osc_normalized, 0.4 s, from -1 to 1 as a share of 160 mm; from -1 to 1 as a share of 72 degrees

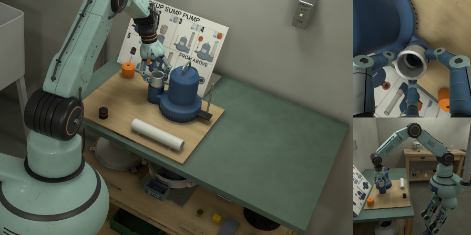R 543 -141 121, -9 -29 -95, 14 94 -30, 49, tips 0 -33 147, 28 16 146, -27 17 146. Base. Camera -870 -449 1157, 75 11 -65, 24 -96 11

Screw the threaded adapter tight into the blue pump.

[0.002, -0.002, 0.000, -0.052, -0.192, -0.614, 0.53, 0.000, 0.000, 0.000, 0.000, 0.000, 0.000, -0.010, -0.006, 0.002, 0.000, 0.000, 0.000]
